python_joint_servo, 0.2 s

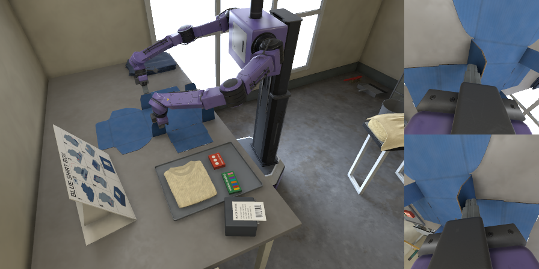R joints 75 19 94 42 -51 -88 35, 643 -129 77, -6 38 -93, 14 -91 -38, 0. L joints 78 41 85 75 -57 -71 56, 595 178 77, 6 -38 -92, 14 -91 38, 0. Torso joints 758. Base. Camera 593 1207 894, -15 -73 -66, -97 24 -5
right.servo_j([1.302, 0.327, 1.642, 0.735, -0.892, -1.531, 0.611])
right.gripper.move(0.000)
left.servo_j([1.354, 0.719, 1.483, 1.302, -1.001, -1.239, 0.974])
left.gripper.move(0.000)
torso.move(0.758)
base.move(0.000, 0.000, 0.000)

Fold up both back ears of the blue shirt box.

right.servo_j([1.331, 0.209, 1.550, 0.744, -1.001, -1.504, 0.768])
right.gripper.move(0.005)
left.servo_j([1.410, 0.527, 1.393, 1.211, -1.075, -1.288, 1.148])
